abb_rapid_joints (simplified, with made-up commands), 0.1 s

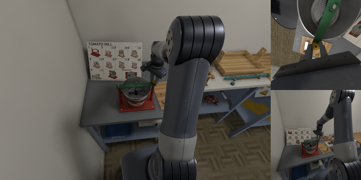R joints 11 34 86 0 60 47, 506 -86 213, 0 0 -100, 85 53 0, 24. Torso joints 577. Base. Head -12 51. Camera 15 137 777, 62 -13 -78, -21 -98 0
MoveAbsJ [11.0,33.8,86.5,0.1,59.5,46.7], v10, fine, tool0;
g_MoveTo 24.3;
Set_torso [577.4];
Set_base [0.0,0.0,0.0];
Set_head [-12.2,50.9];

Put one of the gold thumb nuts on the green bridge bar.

MoveAbsJ [10.9,34.1,86.5,0.2,59.7,76.6], v20, fine, tool0;
g_MoveTo 18.2;
Set_base [0.1,0.1,0.0];
Set_head [-12.1,50.9];
